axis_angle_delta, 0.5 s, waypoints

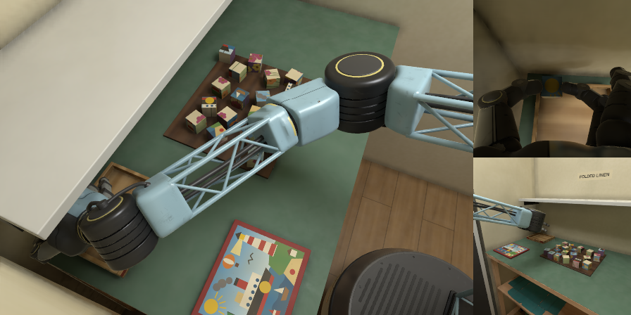R 918 444 102, 76 12 -64, 17 -98 2, 32, tips 0 -29 158, 30 111 168, 0 26 160, -30 111 168. Camera 482 459 738, 29 -45 -84, -83 -56 1

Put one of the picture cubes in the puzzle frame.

position: -0.3 0.3 -1.6; rotation: 0.00 0.01 -1.00 0.7; gripper: 1.7; thumb: 0.0 0.2 0.0; index: 0.0 0.0 0.0; middle: 0.0 -0.3 -0.1; ring: 0.0 0.0 0.0
